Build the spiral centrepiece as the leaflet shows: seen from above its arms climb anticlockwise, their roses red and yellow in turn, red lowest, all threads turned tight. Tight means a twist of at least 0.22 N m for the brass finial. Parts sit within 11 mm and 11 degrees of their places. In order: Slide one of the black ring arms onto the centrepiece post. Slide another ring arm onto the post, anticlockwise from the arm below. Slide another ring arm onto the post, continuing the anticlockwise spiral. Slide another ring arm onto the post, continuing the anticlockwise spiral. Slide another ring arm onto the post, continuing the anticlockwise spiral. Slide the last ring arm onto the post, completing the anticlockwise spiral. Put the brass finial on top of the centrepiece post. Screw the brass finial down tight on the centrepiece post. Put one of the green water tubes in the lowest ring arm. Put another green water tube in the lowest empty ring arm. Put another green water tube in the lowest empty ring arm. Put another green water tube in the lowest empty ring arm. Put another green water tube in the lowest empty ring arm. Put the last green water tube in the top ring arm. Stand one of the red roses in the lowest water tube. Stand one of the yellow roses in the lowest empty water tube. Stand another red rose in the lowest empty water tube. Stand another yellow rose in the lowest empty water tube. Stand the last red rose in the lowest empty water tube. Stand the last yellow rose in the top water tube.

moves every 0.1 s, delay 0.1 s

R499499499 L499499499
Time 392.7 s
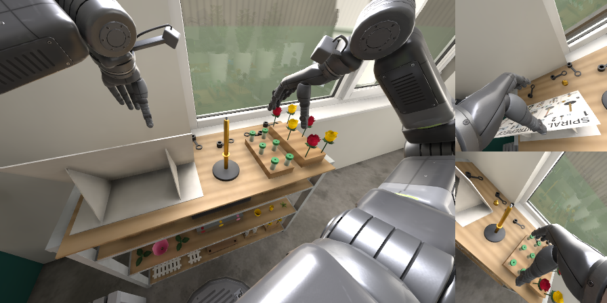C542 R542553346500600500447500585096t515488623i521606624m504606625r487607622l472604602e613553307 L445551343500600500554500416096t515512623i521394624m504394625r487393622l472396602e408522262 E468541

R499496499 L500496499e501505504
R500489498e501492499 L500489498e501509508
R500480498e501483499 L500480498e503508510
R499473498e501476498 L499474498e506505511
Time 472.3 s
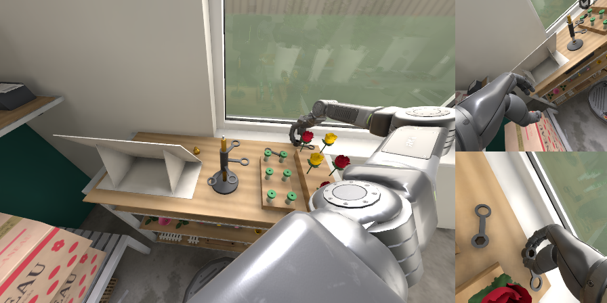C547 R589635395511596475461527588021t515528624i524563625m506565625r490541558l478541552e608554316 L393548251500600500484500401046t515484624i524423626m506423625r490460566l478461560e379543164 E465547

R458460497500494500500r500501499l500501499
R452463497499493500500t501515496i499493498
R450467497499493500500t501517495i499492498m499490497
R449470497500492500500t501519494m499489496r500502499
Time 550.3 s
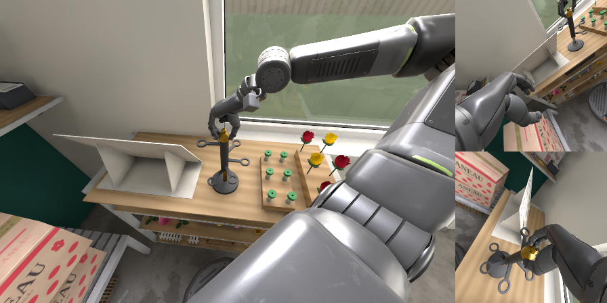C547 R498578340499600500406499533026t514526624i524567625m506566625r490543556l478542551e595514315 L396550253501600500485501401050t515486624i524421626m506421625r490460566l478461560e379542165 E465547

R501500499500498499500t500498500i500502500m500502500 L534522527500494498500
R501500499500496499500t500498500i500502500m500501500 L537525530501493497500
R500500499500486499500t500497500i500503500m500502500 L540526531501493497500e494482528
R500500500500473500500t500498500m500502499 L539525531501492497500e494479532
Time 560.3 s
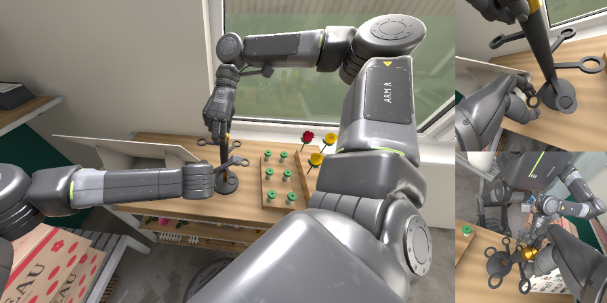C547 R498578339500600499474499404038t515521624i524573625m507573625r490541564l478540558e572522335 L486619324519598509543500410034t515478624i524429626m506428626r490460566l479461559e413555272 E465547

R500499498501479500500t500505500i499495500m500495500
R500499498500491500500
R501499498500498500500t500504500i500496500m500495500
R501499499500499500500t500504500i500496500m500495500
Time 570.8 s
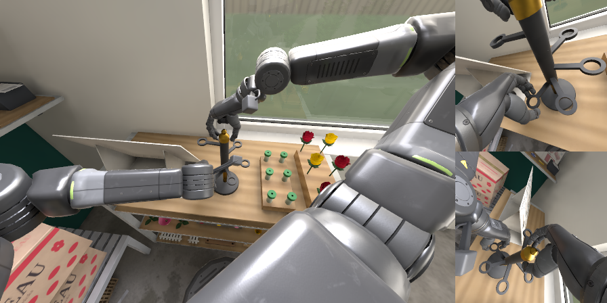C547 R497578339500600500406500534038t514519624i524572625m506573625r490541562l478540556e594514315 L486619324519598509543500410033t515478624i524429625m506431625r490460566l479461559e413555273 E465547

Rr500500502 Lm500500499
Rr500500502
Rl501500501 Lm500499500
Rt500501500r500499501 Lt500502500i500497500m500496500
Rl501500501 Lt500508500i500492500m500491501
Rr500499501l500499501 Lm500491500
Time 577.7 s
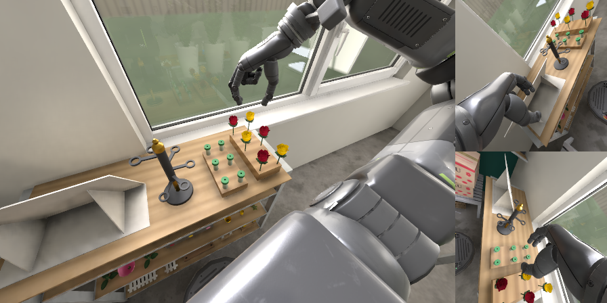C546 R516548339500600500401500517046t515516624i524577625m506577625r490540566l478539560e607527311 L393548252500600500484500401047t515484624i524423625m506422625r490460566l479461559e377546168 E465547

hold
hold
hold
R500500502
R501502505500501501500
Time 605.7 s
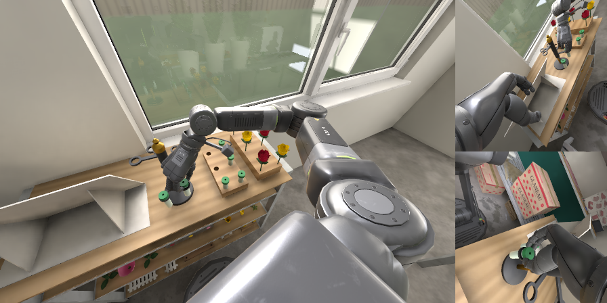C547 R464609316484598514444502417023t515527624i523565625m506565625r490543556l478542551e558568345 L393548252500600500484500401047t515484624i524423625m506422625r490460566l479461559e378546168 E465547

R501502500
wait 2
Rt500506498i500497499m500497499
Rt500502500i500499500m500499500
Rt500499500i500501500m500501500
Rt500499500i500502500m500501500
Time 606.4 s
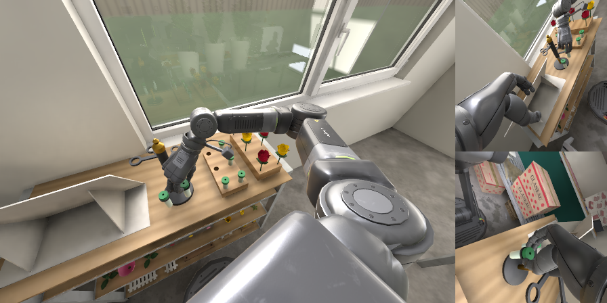C547 R464610316484598514444502417024t515526624i523565625m506565625r490543556l478542551e559569345 L393548252500600500484500401047t515484624i524423625m506422625r490460566l479461559e378546168 E465547

Rt500498500i500502500m500502500
Rt500498500i500503500m500503500
Rt500494500i500506500m500506500r500499501l500499501
Rt500493500i500508500m500507500r500500503l500498504
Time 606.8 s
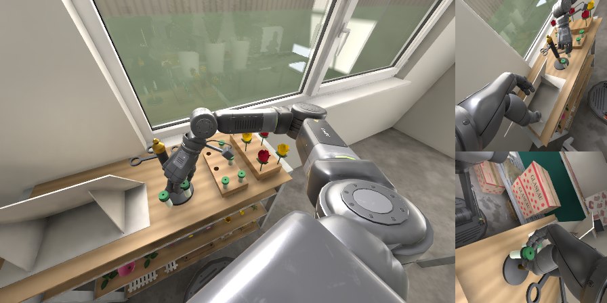C547 R464610316484598514444502417029t515524624i524568625m506568625r490543556l478542551e559569345 L393548252500600500484500401047t515484624i524423625m506422625r490460566l479461559e378546168 E465547

Rt500496500i500506500r500498506l500499503
Ri500502500m500503500r500499503l501498503
R501498500r500500502l501499504
R501494500r500499505l501499504
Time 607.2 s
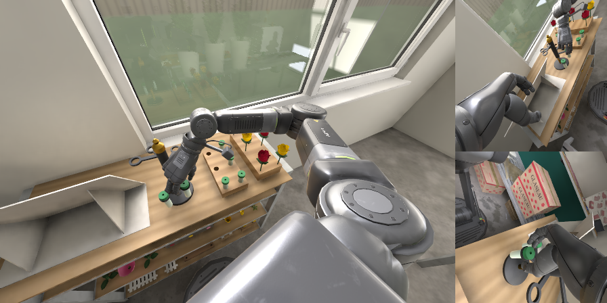C547 R464610316484598514444502417041t515519624i524575625m506574625r490541561l478539555e559569345 L393548252500600500484500401047t515484624i524423625m506422625r490460566l479461559e378546168 E465547

R502488501
R505484502499500499500
R511483505498499498500t500498500i500503500m500503500l500500501
R523488510497497497500t500497500
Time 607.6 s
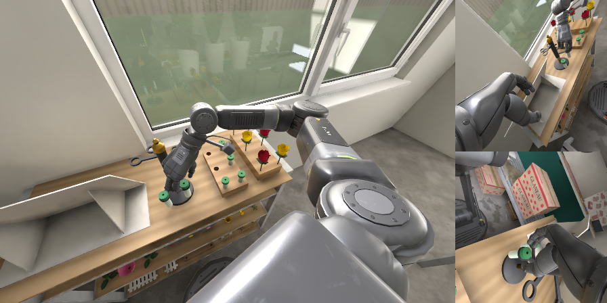C547 R466606316485598513444502417041t515519624i524574625m506574625r490540566l479539559e559568345 L393548252500600500484500401047t515484624i524423625m506422625r490460566l479461559e378546168 E465547

R534494514497495495500
R543501517496494494500
R546506519495493493500
R546511519495493493500
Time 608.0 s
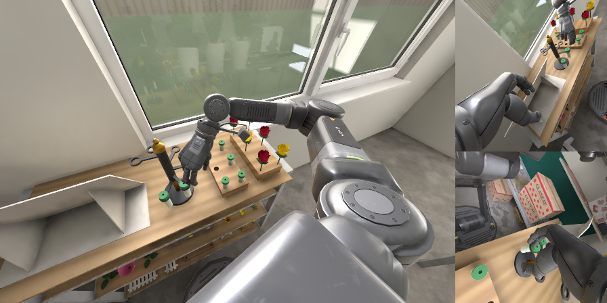C547 R480604322491599507450502414046t515516624i524577625m506577625r490540566l478539559e568566343 L393548252500600500484500401047t515484624i524423625m506422625r490460566l479461559e378546168 E465547

R543514518495494493500e525497490
R535519515496495494500
R525521511497496496500
R513521505
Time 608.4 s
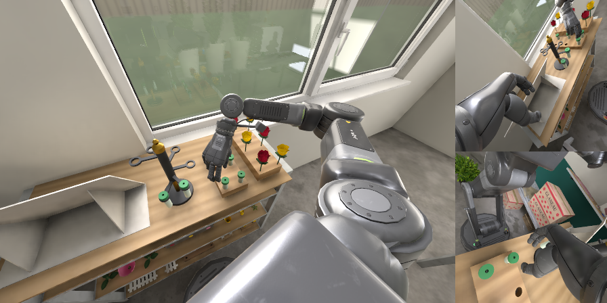C547 R496611329499600500457500410046t515516624i524577625m506577625r490540566l478539559e578565339 L393548252500600500484500401047t515484624i524423625m506422625r490460566l479461559e378546168 E465547

R505515502500499499500
R500508500
hold
hold
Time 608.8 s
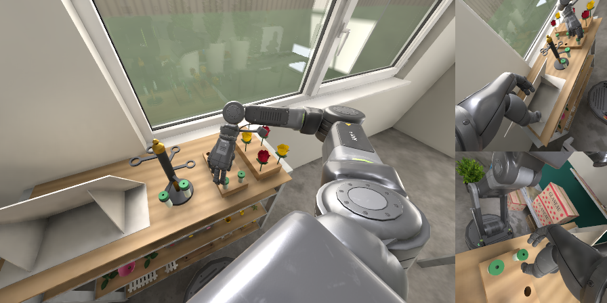C547 R498617329500600500459500409046t515516624i524577625m506577625r490540566l478539559e580567338 L393548252500600500484500401047t515484624i524423625m506422625r490460566l479461559e378546168 E465547

hold
R501503500
R501507500
R501513500
R501515500t500504500i500498500m500497500
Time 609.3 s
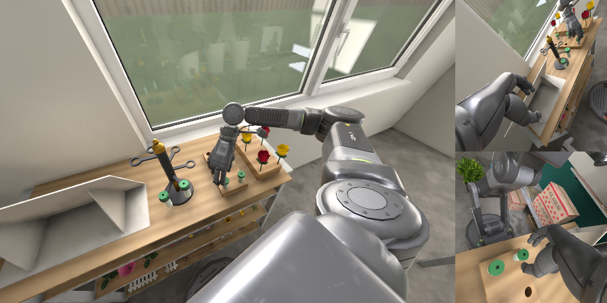C547 R498618329500600500459500409046t515516624i524577625m506577625r490540566l478539559e580568338 L393548252500600500484500401047t515484624i524423625m506422625r490460566l479461559e378546168 E465547

R501514499t500506500i500496500m500495500
R501510500t500506500i500496500m500495500
R500505500t500505500i500496500m500495500
Rt500504500i500496500m500495500
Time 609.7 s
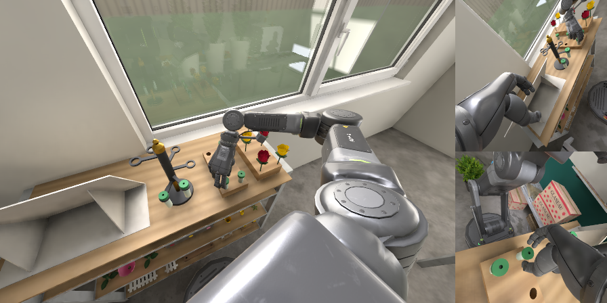C547 R498624329500600500459500409037t515521624i524574625m506573625r490540566l478539559e580570338 L393548252500600500484500401047t515484624i524423625m506422625r490460566l479461559e378546168 E465547

Rt500504500i500496500m500495500
Rt500504500i500496500m500495500
Rt500505500i500496500m500495500
Rt500505500i500496500m500495500
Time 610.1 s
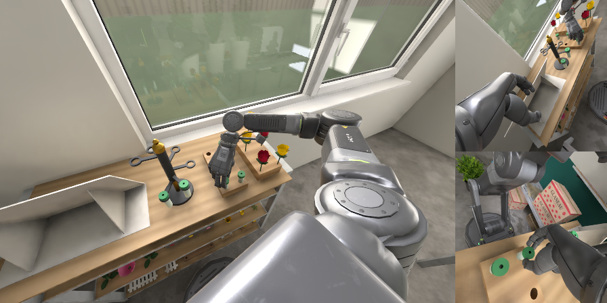C547 R498624329500600500459500409028t515525625i523569625m506567625r490540566l478539559e579570338 L393548252500600500484500401047t515484624i524423625m506422625r490460566l479461559e378546168 E465547

Rt500500499i500496501m500500499
Rt500499499i500496500m500500499
Ri500498500
Rt500507499i500499499m500496499
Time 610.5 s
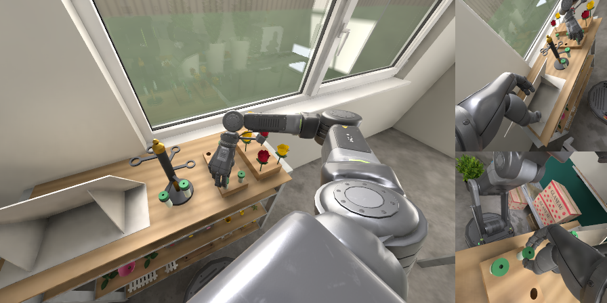C547 R498624329500600500459500409025t515525624i524565626m506566625r490540566l478539559e579570338 L393548252500600500484500401047t515484624i524423625m506422625r490460566l479461559e378546168 E465547

Rt501510498r500500497l501501498
R501498500t501507500m500497500
R501493500t500506499m500496499l501500497
R500486500i499497499r500500497l500500498
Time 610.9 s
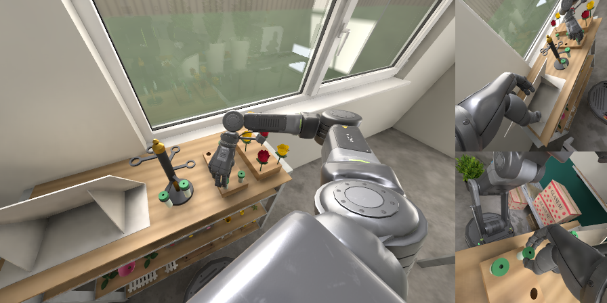C547 R498624329500600500459500409023t515528624i524566625m506566625r490540564l479540558e580570338 L393548252500600500484500401047t515484624i524423625m506422625r490460566l479461559e378546168 E465547

R500478500t500506498m500495498l500500498
R500471500r500500497l500501498
R499464501t500507499i500498500r500501498l500501498
R496458501e495485505
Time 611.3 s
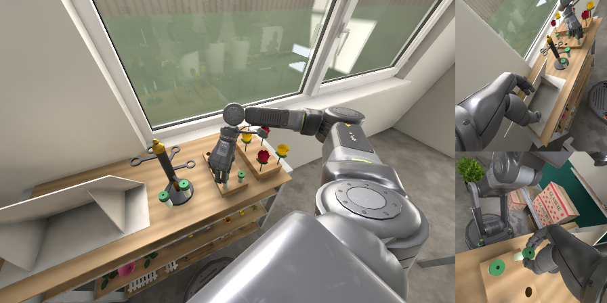C547 R498616329500600500459500409023t515527624i523565625m507565625r490540561l478540555e580568338 L393548252500600500484500401047t515484624i524423625m506422625r490460566l479461559e378546168 E465547

R488454502
R480452503r500501499l501500499
R471455505
R464461507
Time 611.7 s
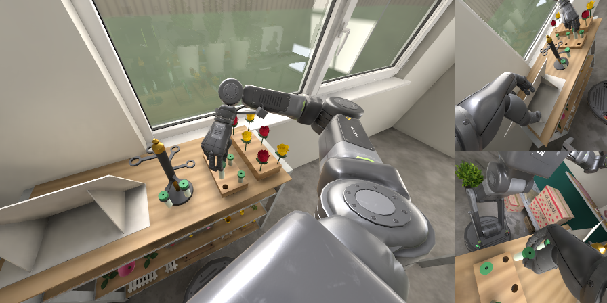C547 R494598330500600500459500409023t515527625i524565625m507565625r490541560l478541554e575562341 L393548252500600500484500401047t515484624i524423625m506422625r490460566l479461559e377546168 E465547

R457467508
R455473508e450486512
R459482507r500500499
R466490506
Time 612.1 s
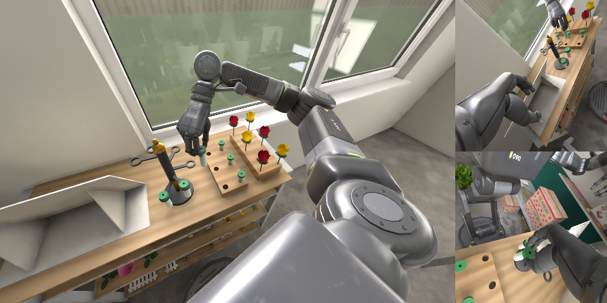C547 R478584333500600500459500409023t515527625i524565625m507565625r490542559l479541553e557557347 L393548252500600500484500401047t515484624i524423625m506422625r490460566l479461559e378546168 E465546

R479499503t500508498i500497499m499495498r500501499
R491507501l500501499
Rr500501499
R502503500t500507499i499499500m500495499
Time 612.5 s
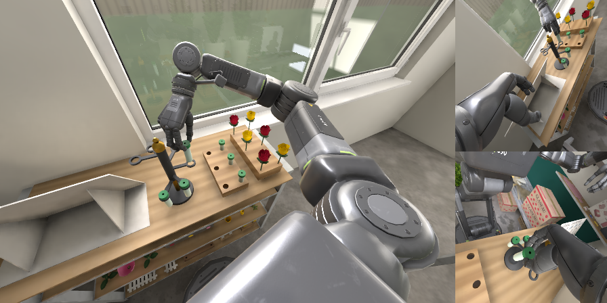C547 R468582334500600500459500409022t515528625i524565625m506565625r490542558l479541553e547556348 L394547252500600500484500401047t515484624i524423625m506422625r490460566l479461559e378546168 E465547

hold
Rl500499501
R501499500i500498499r500499501
R502500500
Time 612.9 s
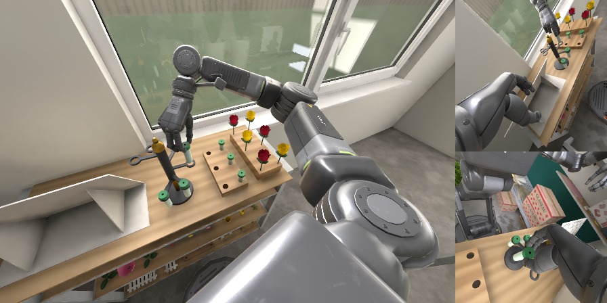C547 R467583334500600500459500409023t515528625i523565625m506565626r490543558l478541552e547556348 L393547252500600500484500401047t515484624i524423625m506422625r490460566l479461559e378546168 E465547

R503503500501500501500
R503506500
R502508500
R501510500
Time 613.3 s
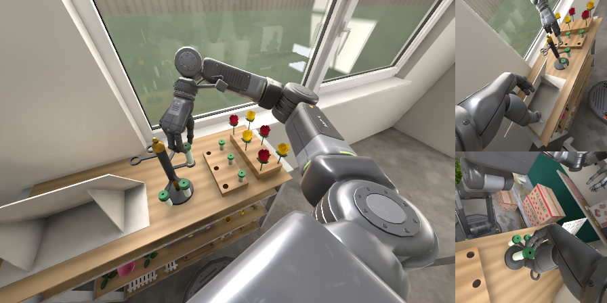C547 R468584335499600501459500409023t515528625i524565625m506565626r490542559l478540553e548557348 L393547252500600500484500401047t515484624i524423625m506422625r490460566l479461559e378546168 E465547

R501514500
R501519500
R501522499
R501524500e503507499
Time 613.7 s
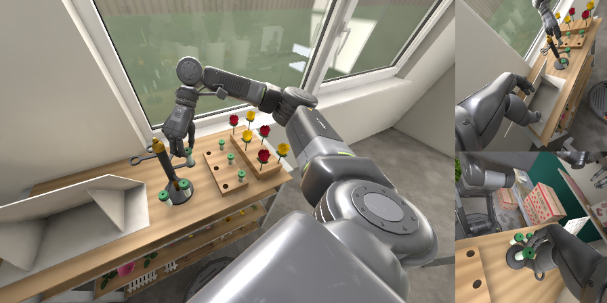C547 R468590335499600501459500409023t515528625i524565625m506565626r490542559l478540553e548560347 L393547252500600500484500401047t515484624i524423625m506422625r490460566l479461559e378546168 E465547

R502524500
R502521500
R501516499
R501509500
